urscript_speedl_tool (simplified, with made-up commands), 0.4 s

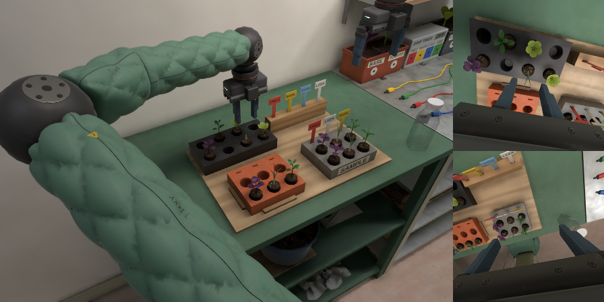R 365 372 771, 0 100 0, 93 0 38, 110. L 24 520 739, 0 100 0, 90 0 43, 42. Camera 670, -4 66 75, 100 6 0

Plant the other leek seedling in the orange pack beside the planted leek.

right: speedl(in_tool([0.002, -0.001, 0.001, 0.00, 0.00, 0.00]), a=5)
right: rq_move(0)
left: speedl(in_tool([0.000, -0.002, 0.168, -0.02, 0.01, 0.01]), a=5)
left: rq_move(158)
